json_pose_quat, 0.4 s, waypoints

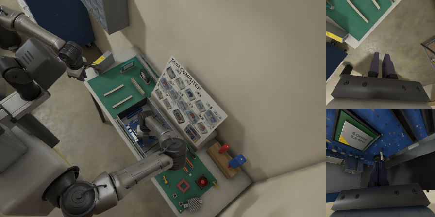R 420 -162 43, -38 -32 -87, 65 -76 -1, 0. L 391 231 325, 0 0 -100, -91 -41 0, 12. Base. Camera 136 -412 1254, 38 23 -90, 65 -76 8
{"right": {"position": [0.420, -0.162, 0.043], "rotation": [0.084, 0.906, 0.337, -0.242], "gripper": 0.000}, "left": {"position": [0.391, 0.231, 0.325], "rotation": [0.002, 0.839, -0.543, 0.001], "gripper": 0.012}, "base": [0.000, 0.000, 0.000]}

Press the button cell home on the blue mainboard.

{"right": {"position": [0.420, -0.163, 0.035], "rotation": [0.086, 0.908, 0.335, -0.235], "gripper": 0.005}, "left": {"position": [0.390, 0.231, 0.325], "rotation": [0.007, 0.842, -0.539, 0.005]}, "base": [0.000, 0.000, 0.001]}
